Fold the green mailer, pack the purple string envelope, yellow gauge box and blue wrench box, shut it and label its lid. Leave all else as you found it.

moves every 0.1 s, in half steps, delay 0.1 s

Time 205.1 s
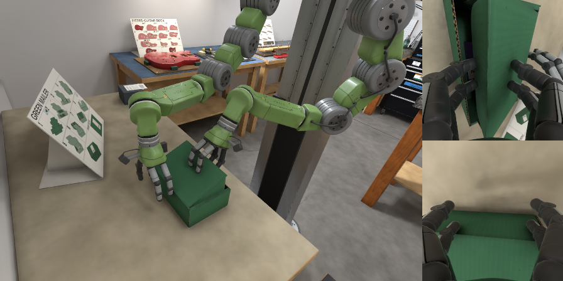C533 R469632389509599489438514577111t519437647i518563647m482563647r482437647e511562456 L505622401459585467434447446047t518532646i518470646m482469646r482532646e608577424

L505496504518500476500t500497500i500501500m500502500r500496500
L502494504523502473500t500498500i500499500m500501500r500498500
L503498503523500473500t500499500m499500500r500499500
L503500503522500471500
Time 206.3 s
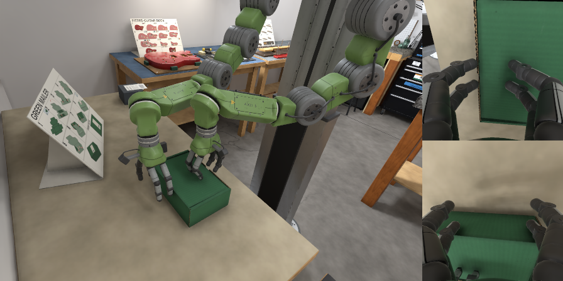C533 R469632389509599489438514577111t519437647i518563647m482563647r482437647e511562456 L508625403505600504422506438047t519531646i518468647m482468647r482530646e580567418

Lt500505501r500507501
hold
L500500500
Lt500503500
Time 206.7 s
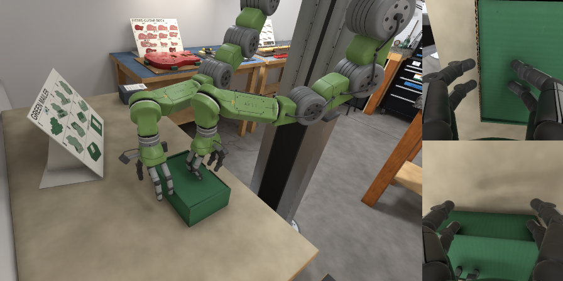C533 R469632389509599489438514577111t519437647i518563647m482563647r482437647e511562456 L508625403505600504422506438050t519533647i518467647m482467647r482533646e580567418

hold
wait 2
L498502499500500500500t500501500
L497502497501500498500t499500500
L497502497
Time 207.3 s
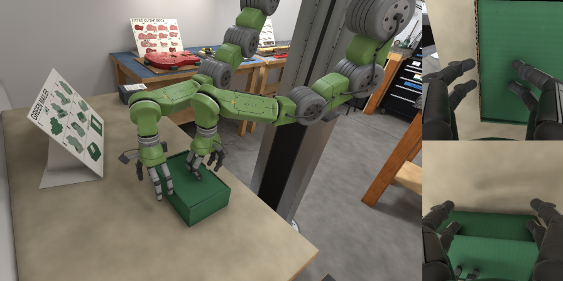C533 R469632389509599489438514577111t519437647i518563647m482563647r482437647e511562456 L508625403505600504422506438051t519534646i518467647m482467647r482533646e580566417

hold
hold
Lt501500500
R499494502t500503500i500498500m500498500r500502500 L502500501t501498500i500503500m500503500r500500501
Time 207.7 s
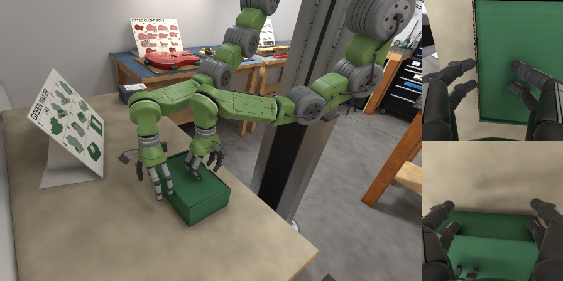C533 R469632389509599489438514577111t519437647i518563647m482563647r482437647e511562456 L507625402505600505422507438051t518534646i518467647m482467647r482533646e579566417

R486466501502504501500t500508500i500493500m500492500r500508500 L503488500t501492500i500508500m500508500r500493500
R470434504503510503500t500512500i500489500m500489500r500511500 L505470497t500488500i500512500m500512500r500488500
R465424525507522504500i500489500m500489500r500511500 L517448486t500492500i500507500m500507500r500491500
R468434549513536506500t500506500i500489500m500489500r500511500 L531434474t500487496i500519494m500520494r500480494
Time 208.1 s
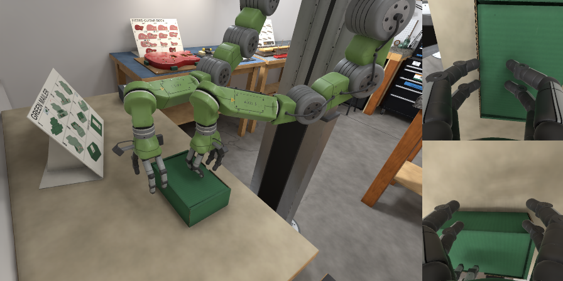C533 R463622391506599491444511582090t519448647i518553647m482553647r482448647e510559456 L509620401505600505422507438031t519523646i518477647m482476647r482524647e580565417

R471438562516542509500t500504500i500489500m500488500r500511500 L539428467t500499500i500502500m500502500r500498500
R471442562516542509500t500505500i500489500m500488500r500512500 L539432467t500495499i500507498m500507498r500493498
R482464540512526505500t500506500i500489500m500488500r500512500 L524458478t500485495i500519492m500519492r500480492
R493488515504510501500t500508500i500488500m500488500r500512500 L508484491t500499500i500502500m500502500r500498500
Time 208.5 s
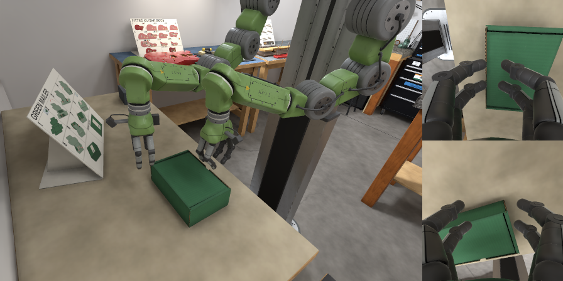C533 R458611402500600499468501595071t519454647i518540647m482539647r482461647e509559459 L515607395505600504422506438009t519514644i518489643m482489643r482511643e584560416

Rt500508500i500488500m500488500r500512500 Lt500506503i500491504m500491504r500509504
Rt500509500i500488500m500488500r500512500 L500500500m500487505r500513505
Rt500512500i500487500m500488500r500512500
Rt500512500i500494500m500494500r500506500
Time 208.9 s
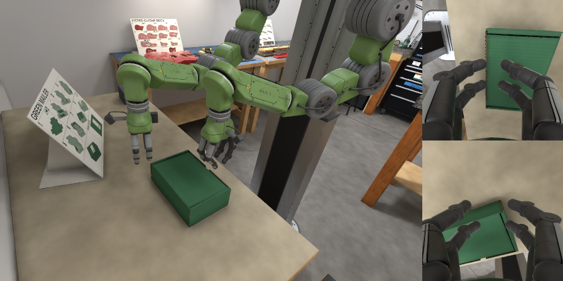C533 R457611402500600499468501595049t519463647i518528647m482526647r482474647e509558459 L515607394506600505422507438022t519519647i518482646m482482646r482518646e584560416

Rt500512500i500494500m500495500r500505500 Li500499500
R505496504t500504499i500493498m500494498r500507498 L503498503r500501500
R503498503t500513496i500477492m500478492r500522492
Rt500505500i500499500m500501500r500499500
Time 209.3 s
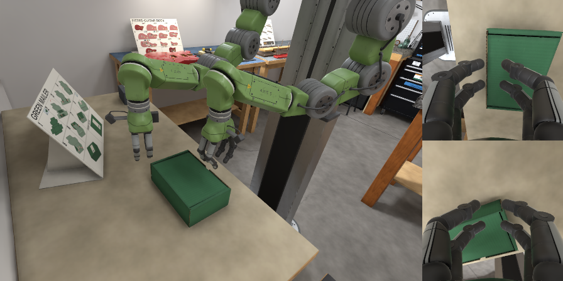C533 R457611403500600499468500595021t519477646i518514645m482514645r482486645e509559459 L516607395505600505422507438024t519520647i518480647m482481647r482520647e584560416

Rt500510498i500491497m500491497r500509497
Rt500498502i500511504m500511504r500489504
Ri500508502 B499499500
B498494499
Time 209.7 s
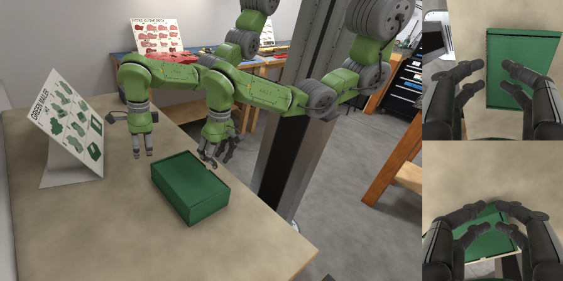C533 R457611402500600500468500595015t519483646i518514645m482514645r482486645e509559459 L515607395506600505422507438024t519520647i518480647m482481647r482520647e584560416

L503498503 B495488497
R500498506500500500500 B492481496
B489475495
B487469493
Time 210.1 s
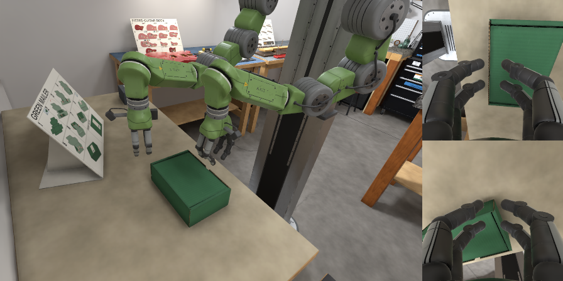C533 R455611409500600500469500595024t519480647i518520646m482520647r482480647e508559465 L513607401505600505422507438024t519520647i518480647m482481647r482520647e583560421

B485464492
B482458491
B480453490
B478448489
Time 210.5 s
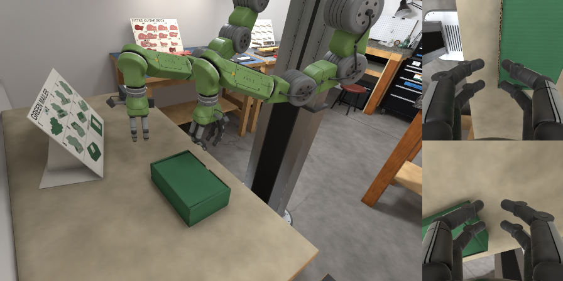C533 R448611433500600500472500596024t519480647i518520646m482520647r482480647e502559488 L506607423506600505420507441024t519520647i518480647m482481647r482520647e575560442

B477445488
B475441487
B474439486
B472436486
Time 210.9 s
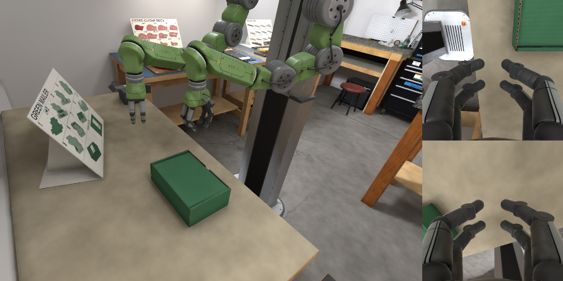C533 R439611464500600500476500597024t519480647i518520646m482520647r482480647e495559517 L496607452506600504418507444024t519520647i518480647m482481647r482520647e566560468

B471434486
B471433485
B471432485
B471433485
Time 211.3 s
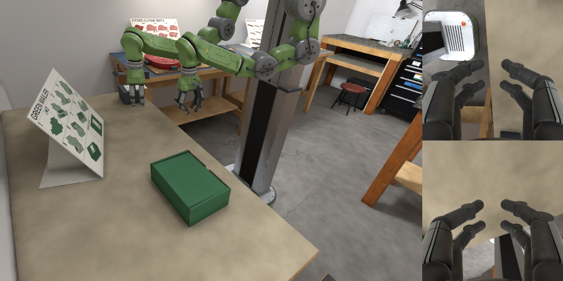C533 R431611496500600500479500598024t519480647i518520646m482520647r482480647e490559542 L488607482506600504416507447024t519520647i518480647m482481647r482520647e560560491

B471433486
B472435486
B473437486
B474439486
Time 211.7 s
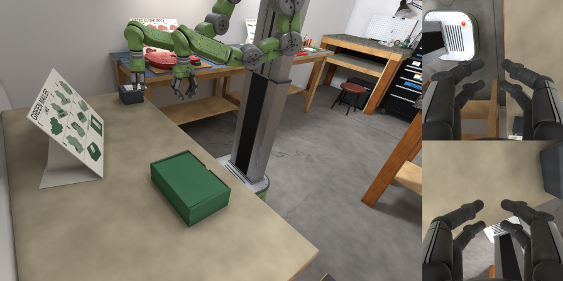C533 R423611536500600500484500599024t519480647i518520646m482520647r482480647e483559584 L479607520506600503413507451024t519520647i518480647m482481647r482520647e550560529

B476443488
B477446489
B479450489
B481455490
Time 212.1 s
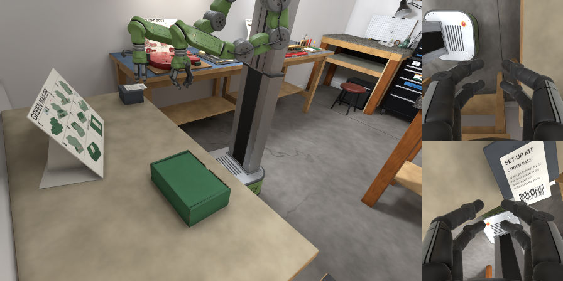C533 R419611563500600500487500599024t519480647i518520646m482520647r482480647e481559605 L474607545506600503412507453024t519520647i518480647m482481647r482520647e546560549

B483461491
B486466493
B488472494
B491478495
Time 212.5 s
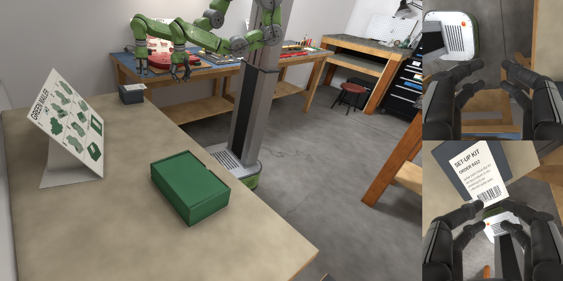C533 R416611586500600500489500599024t519480647i518520646m482520647r482480647e479558630 L471607566506600503411507456024t519520647i518480647m482481647r482520647e543560571

B493484496
B496490498
hold
hold
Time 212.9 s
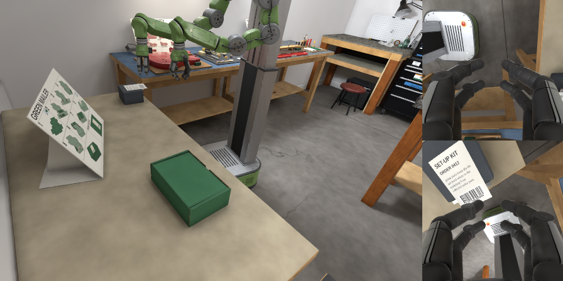C533 R415611592500600500490500600024t519480647i518520646m482520647r482480647e478558636 L470607572506600503410507456024t519520647i518480647m482481647r482520647e542560577

hold
hold
hold
hold
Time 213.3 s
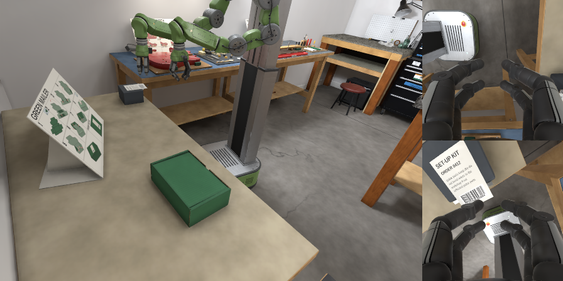C533 R415611591500600500490500600024t519480647i518520646m482520647r482480647e478559635 L470607571506600503410507456024t519520647i518480647m482481647r482520647e542560577

hold
hold
hold
R508502499496508507500t500499500i500501500r500499500
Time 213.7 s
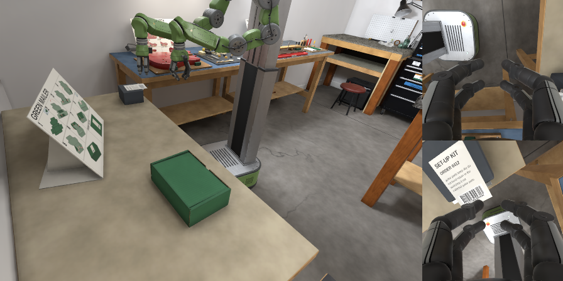C533 R415611592500600500490500600024t519480647i518520646m482520647r482480647e478559635 L470607572506600503410507457024t519520647i518480647m482481647r482520647e542560577

R516506500490518515500m500501500
R523512504485526521500
R526512504480530523500
R529514504478532523500
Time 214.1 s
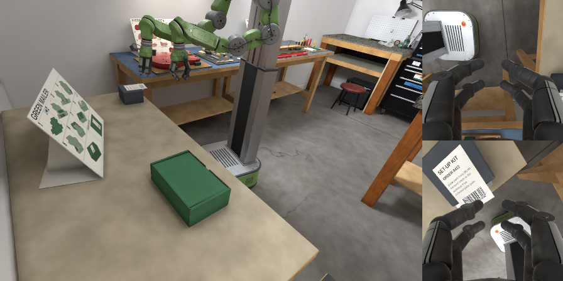C533 R418613592486599491507510599026t519479647i518521646m482521647r482479647e489568641 L470607571506600503410507456024t519520647i518480647m482481647r482520647e542560577

R527516502476532524500
R524518502473532525500
R526518501472532523500
R526516501470530522500
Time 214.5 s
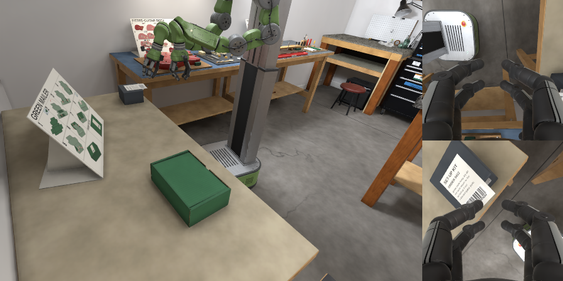C533 R423616592465591479526531592026t519479647i518521646m482521647r482479647e504578651 L470607571506600503410507456024t519520647i518480647m482481647r482520647e542560577

R524518502469530521500
R526518501466530518500
R524518500466528518500
R521520500464526517500
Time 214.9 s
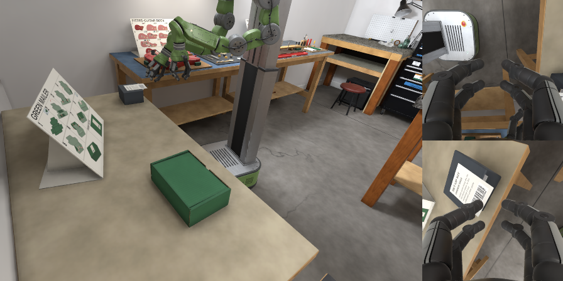C533 R427619591450581470537552577026t519479647i518521646m482521647r482479647e514582659 L470607571506600503410507456024t519520647i518480647m482481647r482520647e542560576

R518524497462524517500
R510526495462524517500
R502524491460522516500
R492520491457520516500
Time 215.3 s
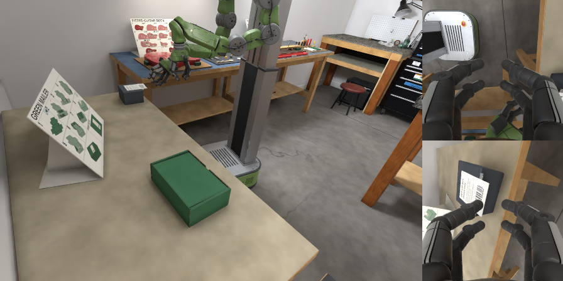C533 R429624590435565461541574553026t519479647i518521646m482521647r482479647e525585668 L470607571506600503410507456024t519520647i518480647m482481647r482520647e542560576

R488518490459518514500
R488514492467514511500
R492510493477510509500
R497506497486506507500
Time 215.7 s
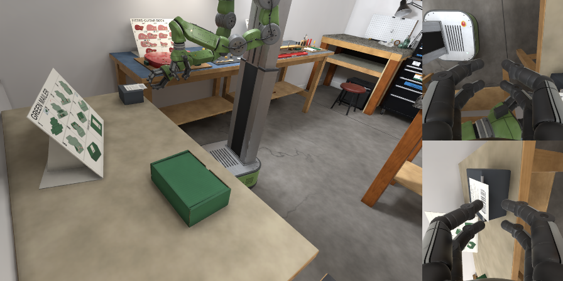C533 R426627588425547454539588527026t519479647i518521646m482521647r482479647e527586670 L470607571506600503410507456024t519520647i518480647m482481647r482520647e542560576

hold
hold
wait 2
R500498500
R488500495
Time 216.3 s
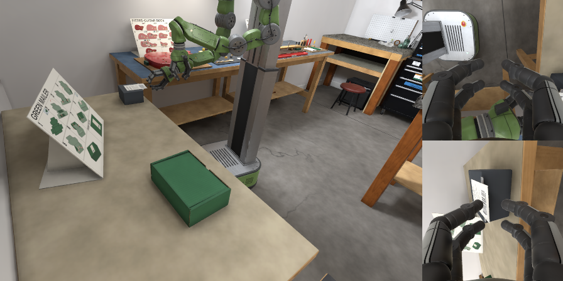C533 R426627588423544454537590523026t519479647i518521646m482521647r482479647e528586671 L470607571506600503410507456024t519520647i518480647m482481647r482520647e542560576

R469504484
R460508479
R469504481
R479502487
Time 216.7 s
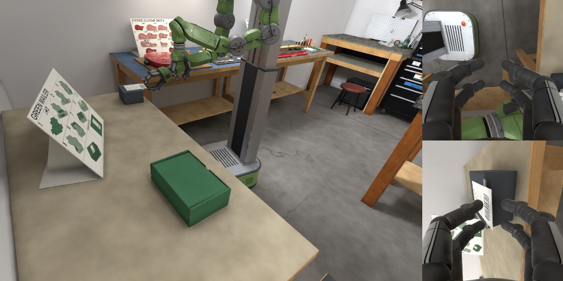C533 R419628584423544454537590523026t519479647i518521646m482521647r482479647e522586665 L470607571506600503410507456024t519520647i518480647m482481647r482520647e542560576

R484502491
R488500492
hold
hold
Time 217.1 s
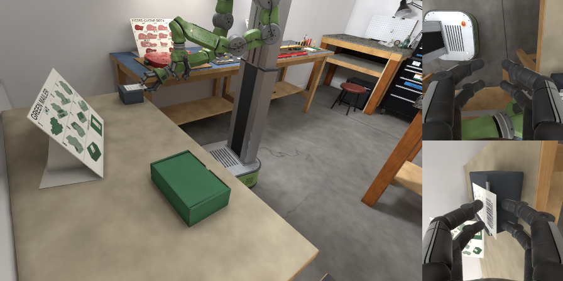C533 R416629582423544454537590523026t519479647i518521646m482521647r482479647e520586663 L470607571506600503410507456024t519520647i518480647m482481647r482520647e542560577

R502500501
hold
Rt500505500i500495500m500494500r500506500
hold
Rt500505500i500495500m500494500r500506500
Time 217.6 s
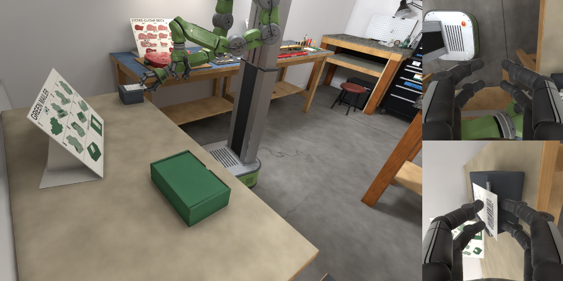C533 R416629582423544454537590523021t519482647i518519647m482518647r482482647e519586663 L470607571506600503410507456024t519520647i518480647m482481647r482520647e542560576

Rt500505500i500495500m500494500r500506500
Rt500505500i500495500m500494500r500506500
Rt500505500i500495500m500494500r500506500
Rt500505500i500495500m500494500r500506500
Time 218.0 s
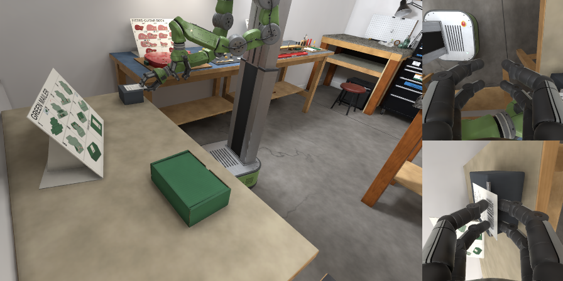C533 R416629582423544454537590523009t519488647i518513647m482511647r482489647e520586663 L470607571506600503410507456024t519520647i518480647m482481647r482520647e542560576

Rt500505500i500495500m500494500r500506500
Rt500505500i500495500r500501499
Rt500501500i500495500m500496499
Rt500508496i500490495m500488494r500513494
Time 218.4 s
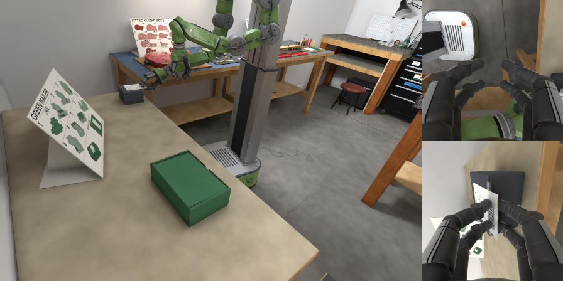C533 R416629582423544454537590523000t519492648i518508647m482507648r482491648e520586663 L470607571506600503410507456024t519520647i518480647m482481647r482520647e542560576

Rt500520488i500474484m500471482r500531482
Rt500531479i500462470m500460468r500544468
Rt500532477i500460467m500458464r500545464
R504500501t500530479m500458465r500543465
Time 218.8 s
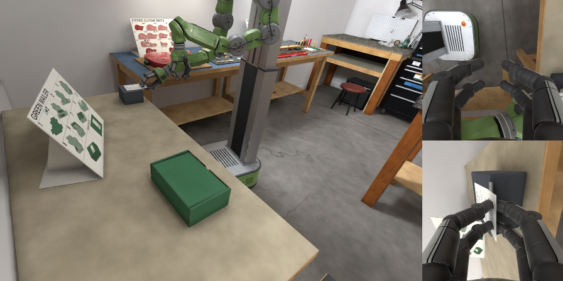C533 R415628582423543454537590522000t519495645i518505645m482505646r482495646e519586663 L470607571506600503410507456024t519520647i518480647m482481647r482520647e542560577

R504494501i500461468r500543466
R503484500
R501474498
R498464499500500500500
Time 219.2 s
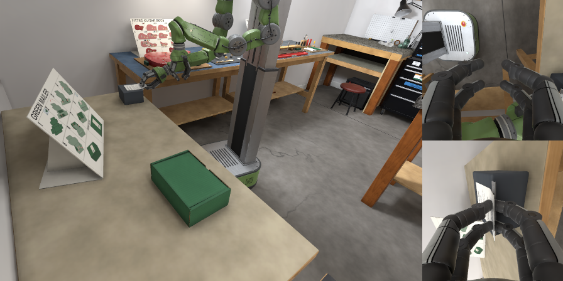C533 R415625582423544454537590523000t519495645i518505645m482505646r482495646e520586663 L470607571506600503410507456024t519520647i518480647m482481647r482520647e542560576

R497462497
R493460496
R491456495
R493452496
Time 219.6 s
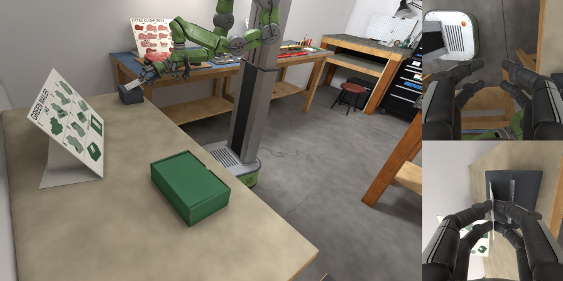C533 R414619581423544454537590523000t519495645i518505645m482505646r482495646e519585663 L470607571506600503410507456024t519520647i518480647m482481647r482520647e542560576

R497446497
R501456498
R503474500
hold
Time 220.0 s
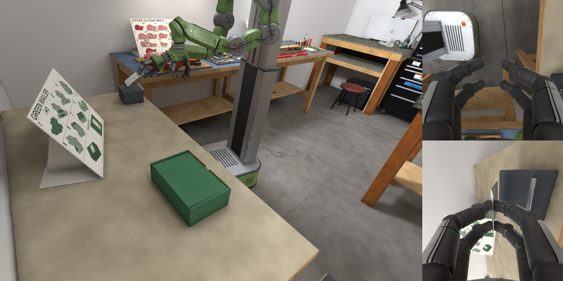C533 R413609581423544454537590523000t519495645i518505645m482505646r482495646e519585662 L470607571506600503410507456024t519520647i518480647m482481647r482520647e542560576

hold
hold
hold
hold
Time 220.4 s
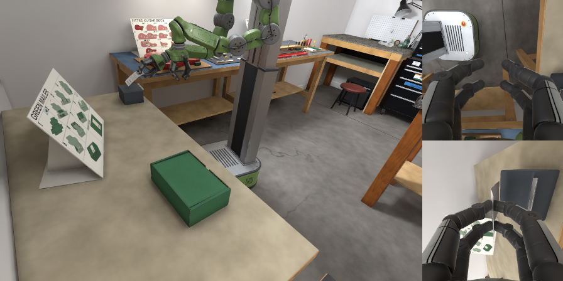C533 R413609581423544454537590523000t519495645i518505645m482505646r482495646e519585662 L470607571506600503410507456024t519520647i518480647m482481647r482520647e542560576

R500500500
hold
hold
hold
R527498502499500502500 Lt500494500i500505500m500505500r500495500
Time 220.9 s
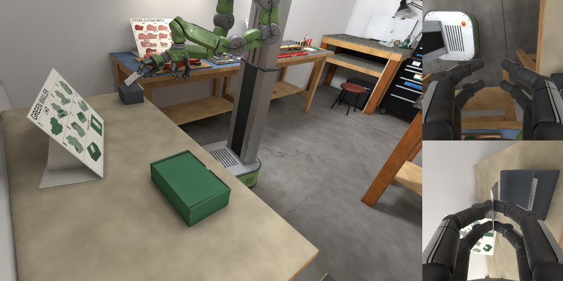C533 R413609581423544454537590523000t519495645i518505645m482505646r482495646e518585662 L470607571506600503410507456024t519520647i518480647m482481647r482520647e542560577

R559500506496502505500
R586502511495504509500 Lt500494500i500505500m500505500r500495500
R602502511494504510500 L500498503t500494500i500505500m500505500r500495500
R610502510494504510500 L480500504499500502500t500494500i500505500m500505500r500495500
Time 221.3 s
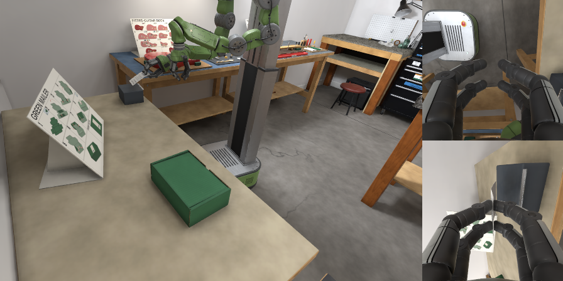C533 R423609582421541454535591521000t519495645i518505645m482505646r482495646e525585668 L470607571506600503410507456014t519514647i518484647m482485647r482516647e542560576

R610502510494506510500 L458502506497500503500t500494500i500506500m500505500r500495500
R609504512494506510500 L434502509499498504500t500494500i500506500m500505500r500495500
R604504511494504510500i500462470m500458465 L419504512498498506500i500506500m500505500r500495500
R587502509495504509500 L412504514496498507500i500505500m500505500r500495500
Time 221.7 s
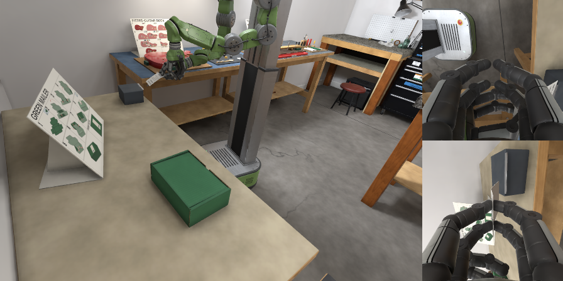C533 R449610584416532456529595515000t519495645i518505645m482505646r482495646e530584684 L460608572505600502411505456000t519506647i518491647m482491647r482507646e531558577

R568494498495500506500i500461469r500543465 L408500524499500510500t500495498i500507497m500509497r500499500
R547488488495496506500 L416494528502498513500t500492496i500511495m500530490r500492496
R534484479r500547461 L427492532504492514500t500495497i500506497m500536491r500497498
Rm500464468r500550457 L455492527m500532492
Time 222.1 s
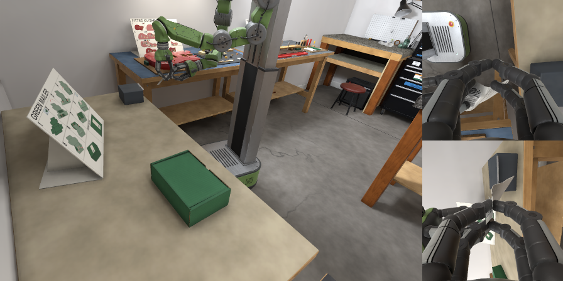C533 R458610586413528458525596512000t519497644i518504644m482497643r482490650e528583687 L444608574502600500409502459000t519505647i518493647m482482650r482501644e518555577

Rm500467471r500545462 Lm500509497
hold
Lt500496498m500506497r500498499
Li500505497
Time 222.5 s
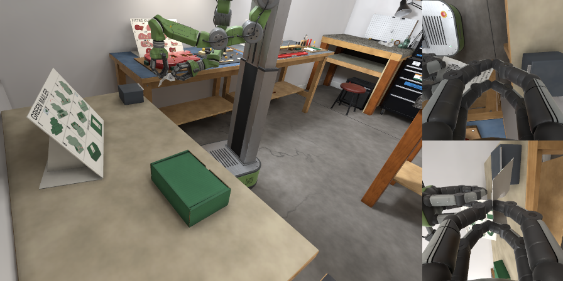C533 R460610585414527457524596512000t519496645i518505645m482499643r482493648e528583687 L441608576501600500410500456000t519505647i518493647m482492647r482505645e517555578

hold
L500500500m500505498
L498500499t500497498i500505498m500504498
hold
